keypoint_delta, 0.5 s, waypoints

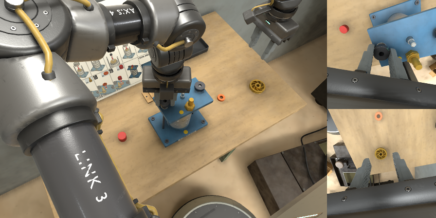R 295 513 495, 0 100 0, -50 0 86, 44. L 20 550 335, 0 100 0, 100 0 0, 29. Camera 739, 2 87 49, 100 -3 0

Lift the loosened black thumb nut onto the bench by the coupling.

R443494467 L485464504489500499510500499
